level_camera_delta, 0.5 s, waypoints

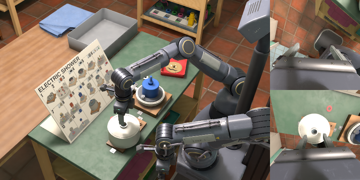R -49 1135 972, 1 100 0, 30 0 95, 56. L 103 1165 720, 0 100 0, 14 0 99, 110. Base. Camera 1277, 0 71 71, 100 0 0

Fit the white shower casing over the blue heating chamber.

R497512497500496501494 L500500500 B500500500
